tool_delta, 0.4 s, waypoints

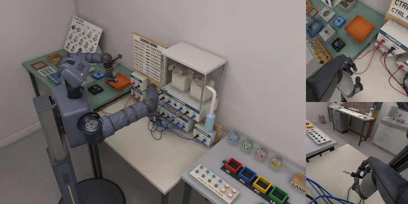R 49 1170 1311, 40 90 -15, -40 3 -91, 1, tips 18 35 106, 18 57 107, 7 45 62, -10 43 55, -22 42 51. L -261 1076 1621, 39 85 -35, 42 -50 -76, 9, tips 18 -30 106, 18 -64 108, 6 -44 74, -10 -40 66, -21 -39 60. Base. Camera 2133, 1 61 79, 100 -1 0

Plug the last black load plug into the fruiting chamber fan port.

R509459490522498447499t502512493i503488493m500500500r500500500l500500500 L500500500500500500499t500500500i500501500m499500500r500500500l500500500 B500500500
